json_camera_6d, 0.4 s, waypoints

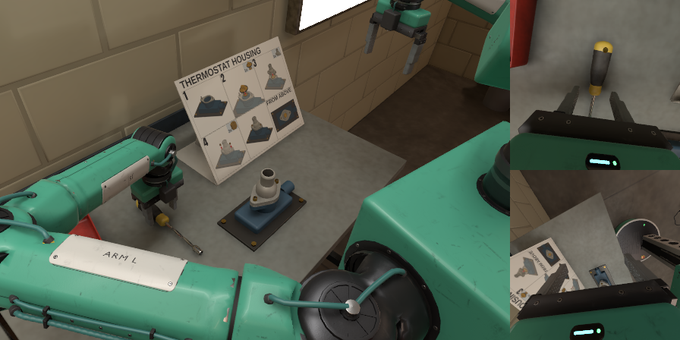R 316 -267 884, -6 74 67, 57 58 -59, 110. L -226 101 899, -9 72 69, 65 -48 59, 60. Base. Camera 738, 6 -74 -67
{"right": {"position": [0.316, -0.267, 0.884], "rotation": [0.822, -0.347, 0.452, 0.567, 0.579, -0.586], "gripper": 0.110}, "left": {"position": [-0.226, 0.101, 0.899], "rotation": [-0.752, -0.506, 0.422, 0.652, -0.482, 0.585], "gripper": 0.060}, "base": [0.000, 0.000, 0.000]}

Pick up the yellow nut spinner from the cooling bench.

{"right": {"position": [0.317, -0.266, 0.884], "rotation": [0.826, -0.335, 0.452, 0.559, 0.581, -0.591], "gripper": 0.110}, "left": {"position": [-0.228, 0.123, 0.917], "rotation": [-0.753, -0.508, 0.419, 0.651, -0.483, 0.585], "gripper": 0.060}, "base": [0.000, 0.000, -0.001]}
